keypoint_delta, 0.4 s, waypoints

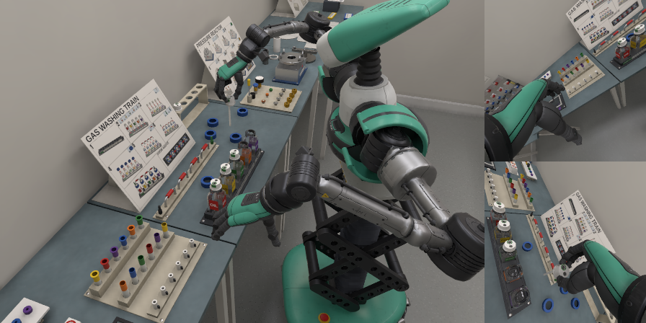R -52 642 1182, -1 100 1, -94 -1 -33, 23, tips 15 27 124, 24 64 125, 6 66 126, -10 43 56, -22 42 51. L 3 609 535, 1 100 0, 94 -1 -35, 96, tips 15 12 123, 21 -106 124, 4 -106 125, -13 -107 122, -28 -104 102. Base. Camera 908, -1 62 79, 100 2 0

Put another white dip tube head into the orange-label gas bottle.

R541515434485499498520500495t502514497i499494498m500492497r500500500l501499500 L500500500 B500500500
